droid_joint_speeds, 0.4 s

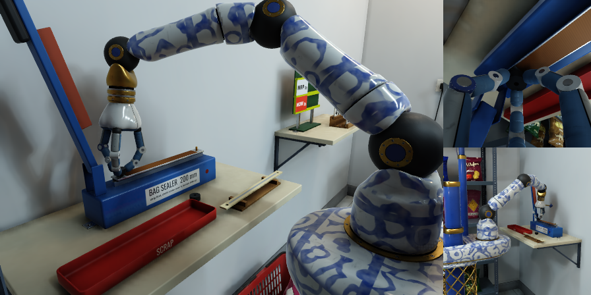R joints 7 47 47 72 -26 70 -159, 583 222 960, -1 15 -99, -96 -27 -4, 21, tips 0 -19 146, 15 8 144, -17 9 146. Torso joints 491. Base. Camera -2 558 1194, 61 -74 -29, -77 -64 -1

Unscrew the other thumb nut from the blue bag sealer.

[-0.03, -0.02, -0.07, 0.00, 0.05, -0.02, 0.27, 0.82, 0.000, -0.030, 0.011, 0.027, 0.019, 0.011, -0.045, 0.019, 0.024, 0.000, 0.000, 0.000, 0.000]
